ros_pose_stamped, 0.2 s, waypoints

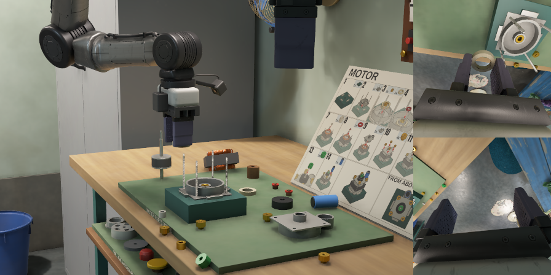R 419 -300 361, 0 0 -100, 0 -100 0, 94. L 213 247 144, 0 0 -100, 51 -86 0, 33. Base. Camera 400 -1014 418, -10 97 -21, 99 10 0
right_pose: {position: {x: 0.4194, y: -0.2997, z: 0.3605}, orientation: {x: 1.000, y: 0.000, z: 0.000, w: 0.000}}
right_gripper: {position: 0.0940}
left_pose: {position: {x: 0.2127, y: 0.2473, z: 0.1442}, orientation: {x: 0.965, y: 0.264, z: 0.001, w: 0.000}}
left_gripper: {position: 0.0333}
base: {forward: 0.0000, left: 0.0000, turn_left: 0.000}

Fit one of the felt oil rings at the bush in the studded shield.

right_pose: {position: {x: 0.4195, y: -0.3000, z: 0.3607}, orientation: {x: 1.000, y: 0.000, z: 0.000, w: 0.000}}
left_pose: {position: {x: 0.2487, y: 0.2108, z: 0.1582}, orientation: {x: 0.965, y: 0.264, z: 0.000, w: 0.000}}
left_gripper: {position: 0.0322}
